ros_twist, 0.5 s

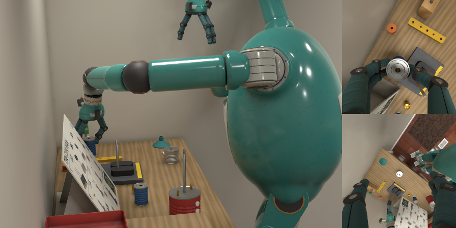R 312 -256 444, 1 0 -100, -91 42 -1, 126, tips 0 -75 146, 12 74 147, -12 74 147. L 603 85 134, 18 -12 -98, -59 -80 -1, 34, tips 0 25 145, 12 -26 146, -12 -26 146. Base. Camera -171 1780 745, 26 -93 -27, -96 -27 -2

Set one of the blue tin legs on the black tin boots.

right_twist: {linear: {x: 0.000, y: 0.000, z: 0.000}, angular: {x: 0.00, y: 0.00, z: 0.00}}
right_gripper: {position: 0.126}
right_thumb: {thumb_x: 0.000, thumb_y: 0.000, thumb_z: 0.000}
right_index: {index_x: 0.000, index_y: 0.000, index_z: 0.000}
right_middle: {middle_x: 0.000, middle_y: 0.000, middle_z: 0.000}
left_twist: {linear: {x: -0.115, y: -0.045, z: 0.099}, angular: {x: 0.01, y: 0.00, z: -0.17}}
left_gripper: {position: 0.019}
left_thumb: {thumb_x: 0.000, thumb_y: 0.000, thumb_z: 0.000}
left_index: {index_x: 0.000, index_y: 0.000, index_z: 0.000}
left_middle: {middle_x: 0.000, middle_y: 0.000, middle_z: 0.000}
cmd_vel: {linear: {x: 0.000, y: 0.000}, angular: {z: 0.000}}
